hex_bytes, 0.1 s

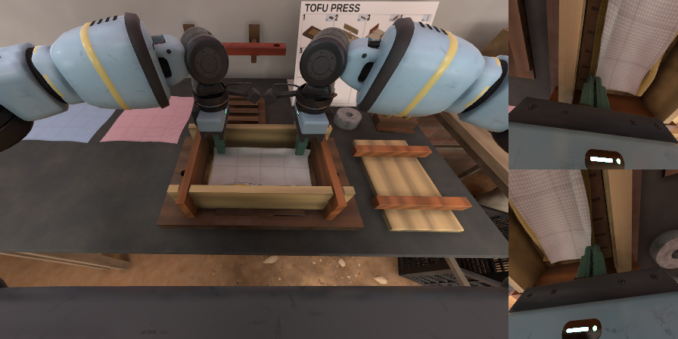R 116 337 300, 0 100 -7, 1 7 100, 2. L -85 339 306, 0 100 -9, -2 -9 -100, 2. Base. Head 0 55. Camera 407, 0 82 57, 100 0 0

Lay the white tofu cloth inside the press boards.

803809808800800800FFF806800811800800800FFF800800800800800
